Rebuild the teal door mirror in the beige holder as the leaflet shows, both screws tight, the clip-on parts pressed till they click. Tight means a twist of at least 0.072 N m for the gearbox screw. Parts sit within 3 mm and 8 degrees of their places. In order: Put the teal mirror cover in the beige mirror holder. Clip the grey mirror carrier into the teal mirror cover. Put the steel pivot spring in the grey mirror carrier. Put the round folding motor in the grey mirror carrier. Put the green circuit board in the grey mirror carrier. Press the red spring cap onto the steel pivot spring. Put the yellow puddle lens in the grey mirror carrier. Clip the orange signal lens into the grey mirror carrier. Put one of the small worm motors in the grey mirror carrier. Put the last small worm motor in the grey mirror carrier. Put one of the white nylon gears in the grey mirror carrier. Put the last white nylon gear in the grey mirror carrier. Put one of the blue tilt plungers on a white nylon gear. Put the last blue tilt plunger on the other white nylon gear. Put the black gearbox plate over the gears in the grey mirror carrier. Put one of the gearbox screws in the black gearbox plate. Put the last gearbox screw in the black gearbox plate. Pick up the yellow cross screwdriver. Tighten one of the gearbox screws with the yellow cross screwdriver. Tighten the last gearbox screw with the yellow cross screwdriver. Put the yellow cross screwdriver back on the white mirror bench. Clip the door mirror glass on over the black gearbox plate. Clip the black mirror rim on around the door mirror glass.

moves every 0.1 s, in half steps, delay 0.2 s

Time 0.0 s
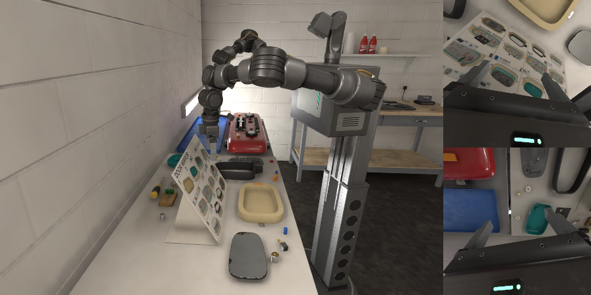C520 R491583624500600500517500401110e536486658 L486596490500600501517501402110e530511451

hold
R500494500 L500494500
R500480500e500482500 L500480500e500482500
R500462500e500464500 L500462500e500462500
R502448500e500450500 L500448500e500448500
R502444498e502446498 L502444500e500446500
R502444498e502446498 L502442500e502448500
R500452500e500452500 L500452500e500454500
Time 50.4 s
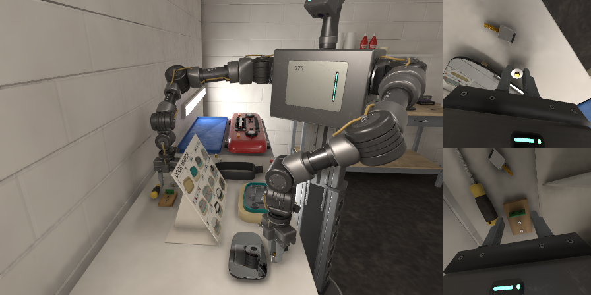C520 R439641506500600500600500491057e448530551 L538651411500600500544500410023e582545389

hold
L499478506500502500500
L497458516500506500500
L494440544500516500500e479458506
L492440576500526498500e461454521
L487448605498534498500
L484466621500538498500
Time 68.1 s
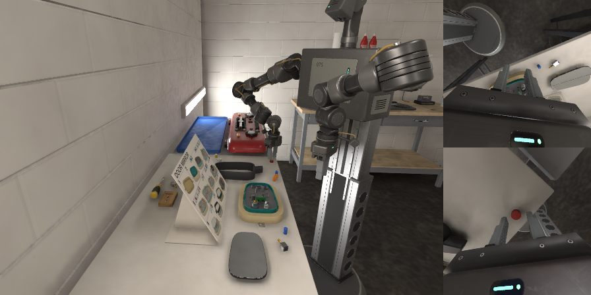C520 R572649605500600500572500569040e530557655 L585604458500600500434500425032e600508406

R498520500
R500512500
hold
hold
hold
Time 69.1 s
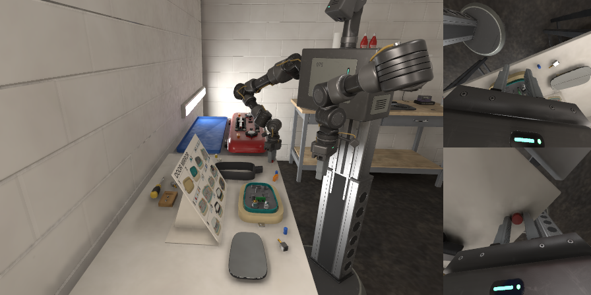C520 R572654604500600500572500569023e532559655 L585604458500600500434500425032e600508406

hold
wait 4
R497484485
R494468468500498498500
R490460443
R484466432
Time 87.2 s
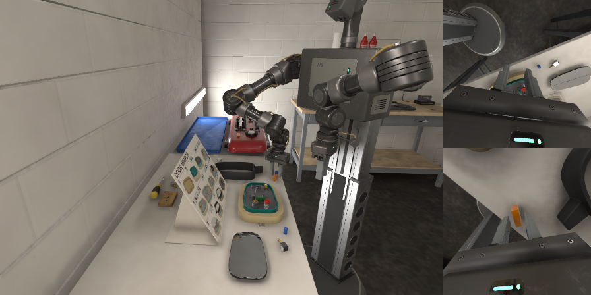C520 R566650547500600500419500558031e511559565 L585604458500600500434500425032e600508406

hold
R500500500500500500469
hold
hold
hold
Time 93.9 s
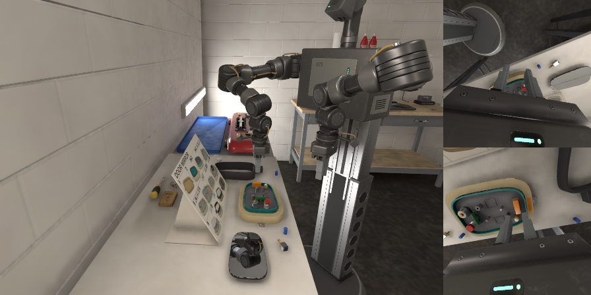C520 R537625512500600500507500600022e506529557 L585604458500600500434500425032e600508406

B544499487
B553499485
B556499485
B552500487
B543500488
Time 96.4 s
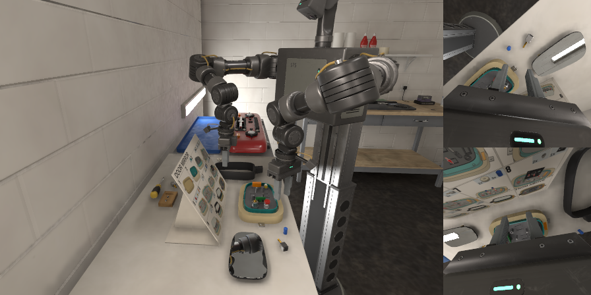C520 R500609504500600500518500598037e473514552 L547617439500600500417500444037e563518388

R395414552500542498500 L503610454500538502500
R381432559500548498500 L502592468500526502500
R377448561500550500500 L501566482500514502500
R371468561502552500500 L499536494
R369486561502552500500
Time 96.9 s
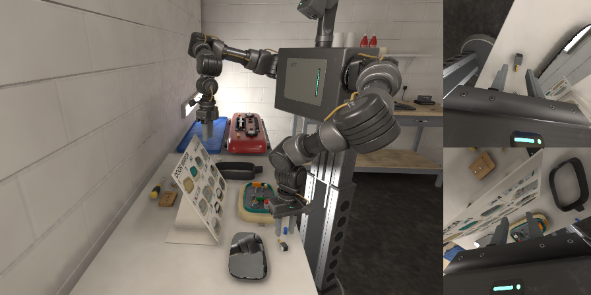C520 R479586514500600500546500589037e472494570 L548643426501600500403501475037e572536384

R377518559500548500500
R390552555500544502500
R410592544502536502500
R433618530502526502500
R458638519500516502500
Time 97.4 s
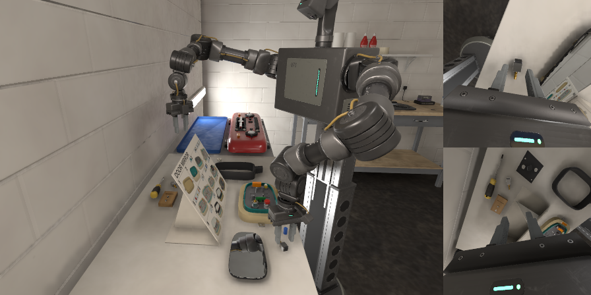C520 R450585528501600499577500563037e471497582 L548648425500600500403500477037e573539384

R472646511500510502500
R484650507500506502500
R491648502500504502500
R498646500e509598465
R502640498e512592457
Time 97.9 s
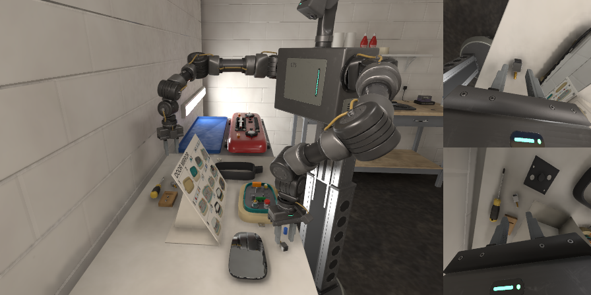C520 R439616533501600500586499551037e469518578 L548648425500600500403500477037e573539384

R505614497
R505582497
R503542496
R502518498
hold
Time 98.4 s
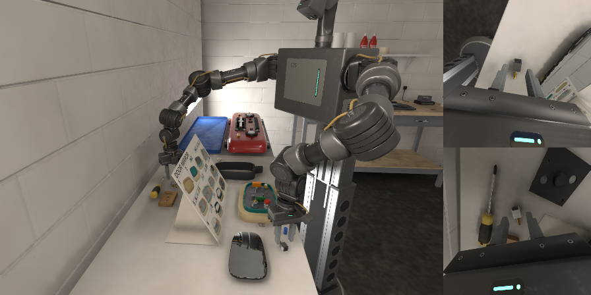C520 R438645534501600500586499550037e472538570 L548648425500600500403500477037e573539384

hold
hold
hold
hold
hold
L498500502
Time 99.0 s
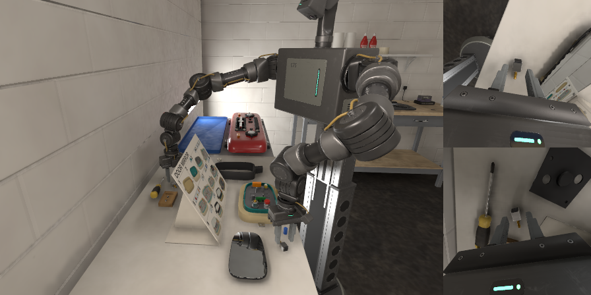C520 R439648533500600500586500551037e472540569 L548648425500600500403500477037e573539384

hold
L500500500
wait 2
L505506497500488500500e497502504
L507512493500480500500
L505524493500482500500
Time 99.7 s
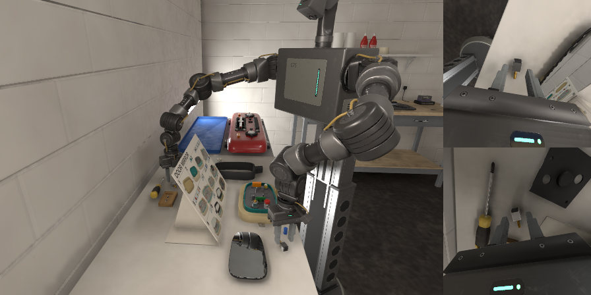C520 R438648533500600500586500551037e472540569 L548648425500600500403500477037e573539384

L503530496
L500524500
hold
hold
hold
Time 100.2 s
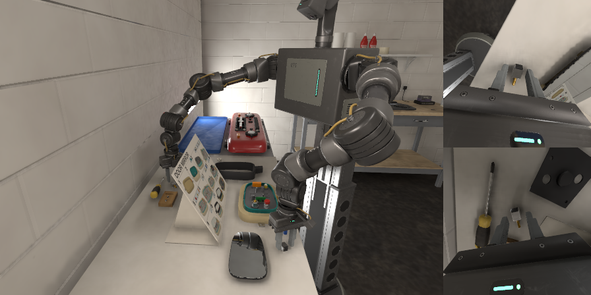C520 R439648533500600500586500551037e472540569 L549653424500600500406500467037e574543385

L500500500500500500463
hold
hold
hold
hold
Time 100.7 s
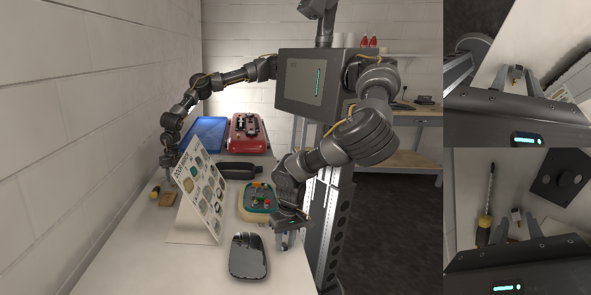C520 R439648533500600500586500551037e472540569 L549653424500600500406500467032e574543385

hold
hold
hold
L499478506
L497456516500502500500
L488432541500508500500
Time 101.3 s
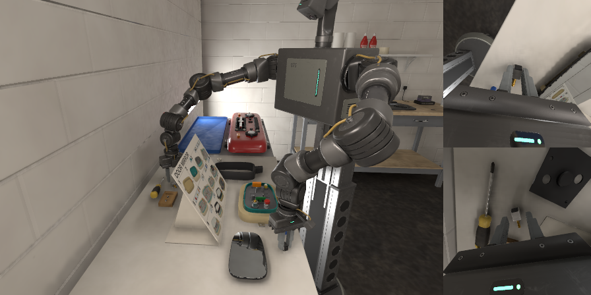C520 R439648533500600500586500551037e472540569 L549653424500600500406500467019e574543385

L483424570500512500500
L473426599498516500500e413464553
L469440614498520500500e397470574
L464456626500522498500e391480596
L464468628500522498500e397488603
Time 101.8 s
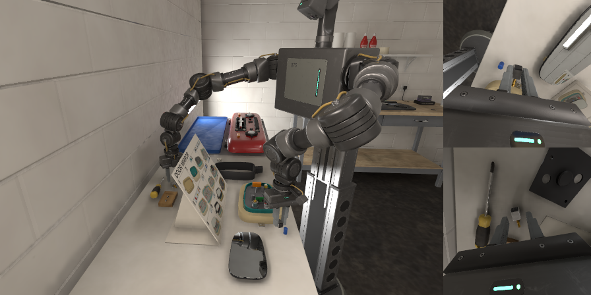C520 R439648533500600500586500551037e472540569 L545637439500600500403500475019e565536389

L466478628500520500500e406494611
L466486630500522500500
L466494630500522500500
L466506628500522500500
L469524620500520502500
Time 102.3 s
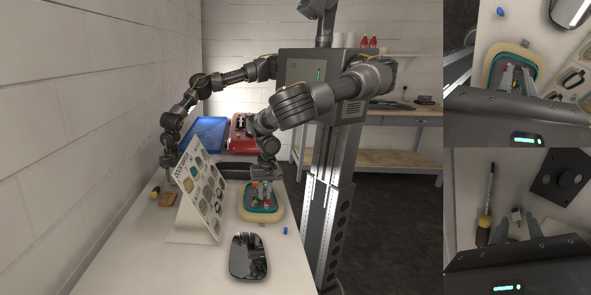C520 R439648533500600500586500551037e472540569 L536631469500600500400500493019e541533414

L473542603502518500500
L483550570502512500500
L489548535
L496532509500502502500e501520518
L500514500e499502506
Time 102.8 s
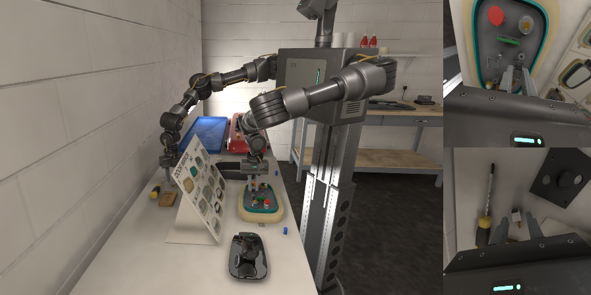C520 R438648534500600500586500551037e472540569 L530639494501600500400501507019e531540439

hold
hold
hold
L500502498
L503504496
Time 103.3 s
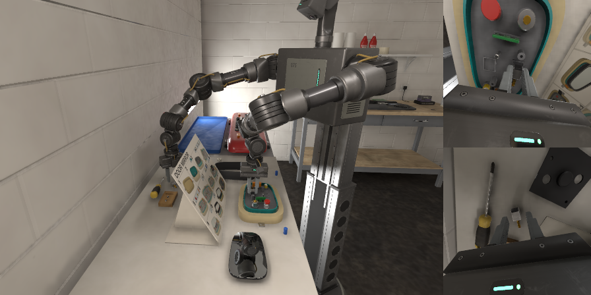C520 R439648533500600500586500551037e472540569 L530642494500600500400500508019e531542441

L503508496
L502510498
L500512500
L500510500
hold
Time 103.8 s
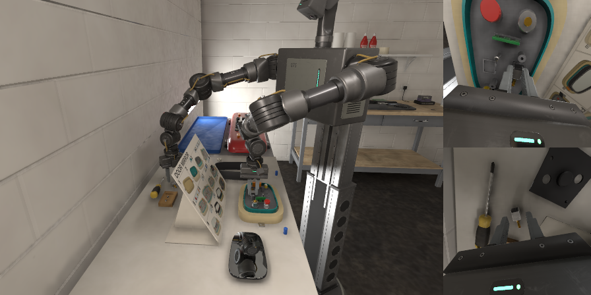C520 R439648533500600500586500551037e472540569 L530643493500600500400500508019e532543441

L502506500
hold
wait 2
L500506500
hold
L502506500
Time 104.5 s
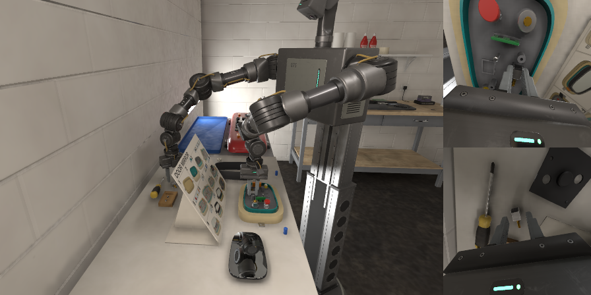C520 R439648533500600500586500551037e472540569 L530644493500600500400500507019e532544441

hold
L502504502
hold
L502502502
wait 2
R498508500
R496516497502498500500
R496526497
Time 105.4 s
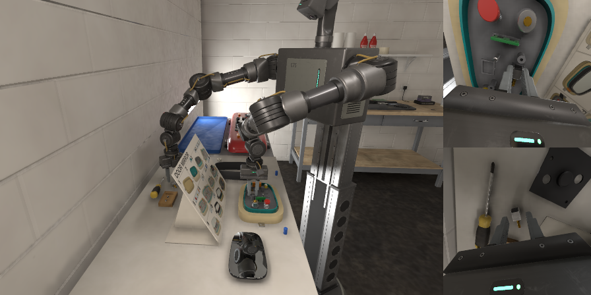C520 R438648533500600500586500551037e472540569 L530644493500600499400500507019e532544441

R498526498500498500500
R500520500
hold
hold
hold
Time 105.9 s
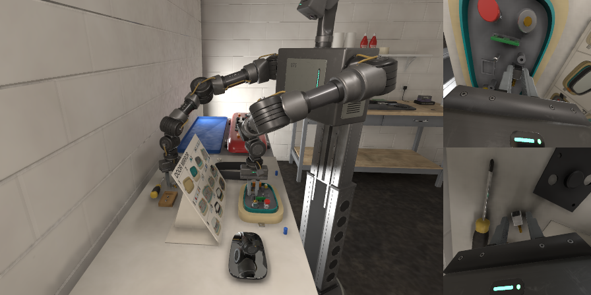C520 R438653533500600500586500551037e474544566 L530644493500600500400500508019e532544441

R500500500500500500463
hold
hold
hold
hold
hold
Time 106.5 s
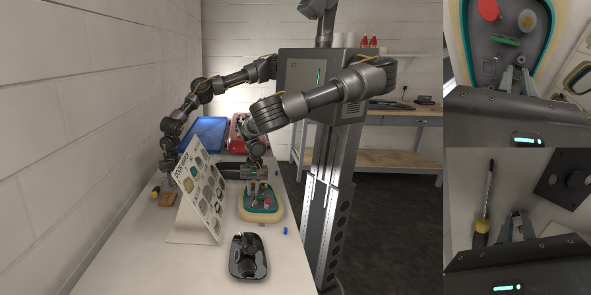C520 R438653533500600500586500552019e474545566 L530644493500600500400500508019e532544441

hold
hold
L500500500
hold
hold
hold
L500500500500500500510
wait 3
R502492500 L500492498
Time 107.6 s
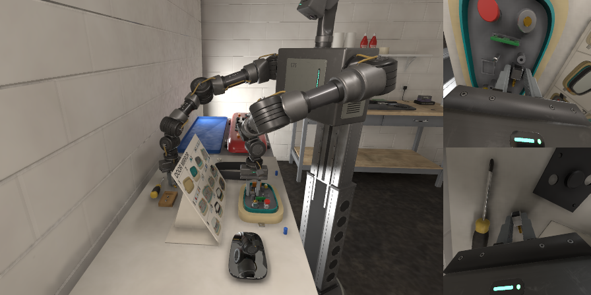C520 R438653533500600500586500552019e474545566 L530644493500600500400500508029e532544441

R502468500 L501470492
R500436500 L501448474
R500398500 L499434439
R500374500 L498436402
R500360498 L497446375
R505356497e490398531 L497460361e551448377
